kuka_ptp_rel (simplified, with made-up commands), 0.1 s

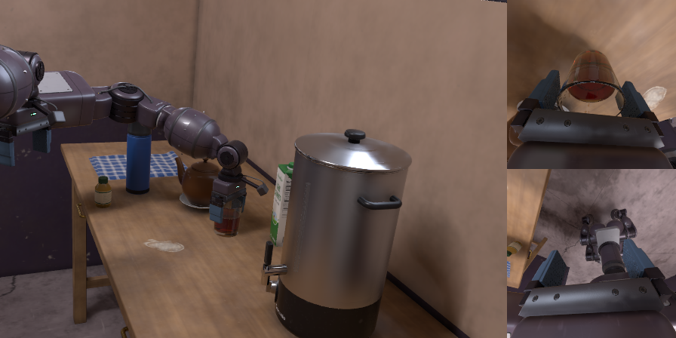R joints 129 36 -69 116 -69 91 -70, 451 83 1109, 0 0 -100, 0 -100 0, 94. L joints 84 80 -74 64 99 -74 -11, 732 563 858, 0 0 -100, -23 -97 0, 94. Torso joints 141. Camera 1237 -794 1506, -29 90 -33, 93 34 10

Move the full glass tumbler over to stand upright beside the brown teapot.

L: PTP_REL {A1 0.19, A2 0.20, A3 0.10, A4 0.21, A5 -0.02, A6 -0.28, A7 0.08}
